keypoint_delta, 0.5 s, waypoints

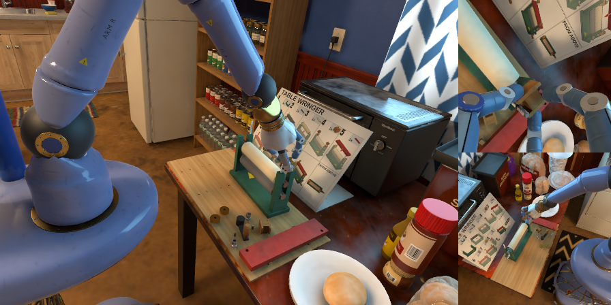R 199 397 650, 47 83 28, 77 -23 -60, 27, tips 0 -23 146, 17 10 144, -19 11 147. Base. Camera 606, 5 51 86, 100 -9 0

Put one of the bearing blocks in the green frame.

R496515502519495486496498506t500504499i500500500m504495498 B500500500
